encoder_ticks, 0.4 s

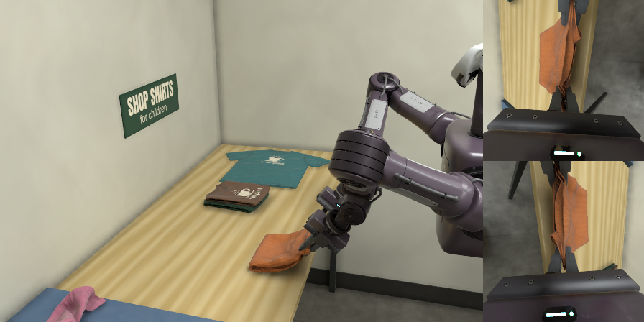R joints 118 32 -122 131 -53 -32 86, 468 -64 863, 62 18 -76, 77 2 63, 7. L joints 122 28 -126 131 -51 -31 92, 466 64 863, 62 -17 -76, -78 -1 -63, 7. Torso joints 611. Base. Camera 239 1164 1539, 32 -88 -35, -94 -33 -4
3388,2415,657,3538,1446,1683,3030,7,3438,2371,611,3543,1471,1695,3097,7,611,0,0,2048

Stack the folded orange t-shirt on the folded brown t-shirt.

3440,2443,721,3505,1393,1882,3026,5,3492,2409,672,3512,1425,1894,3085,5,611,0,0,2048
